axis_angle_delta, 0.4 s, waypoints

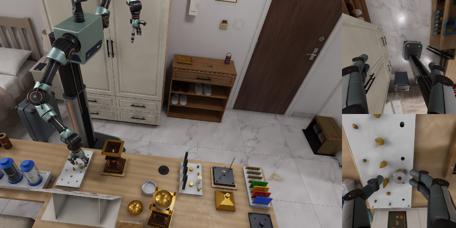R 251 -575 60, 0 0 -100, 98 18 0, 56, tips 0 -43 146, 12 31 147, -12 30 147. L 314 326 581, 0 0 -100, 0 -100 0, 126, tips 0 75 145, 12 -74 147, -12 -74 147. Base. Camera 938 -1327 1377, -12 73 -67, 97 24 9

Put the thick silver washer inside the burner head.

right gripper: 4.0; thumb: 0.0 1.4 -0.1; index: 0.0 -0.7 -0.1; middle: 0.0 -0.7 -0.1
base: 0.0 0.0 0.0
